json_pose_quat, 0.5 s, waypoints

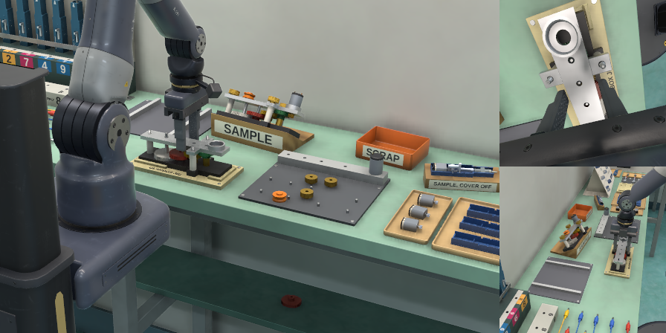R 386 -6 65, 0 0 -100, -100 0 0, 45. Base. Camera -1055 -851 782, 82 39 -42, 44 -90 1
{"arm": {"position": [0.386, -0.006, 0.065], "rotation": [0.001, 0.707, -0.708, 0.000], "gripper": 0.045}, "base": [0.000, 0.000, 0.000]}

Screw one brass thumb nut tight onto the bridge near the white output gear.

{"arm": {"position": [0.388, -0.016, 0.091], "rotation": [0.002, 0.734, -0.679, 0.001]}}
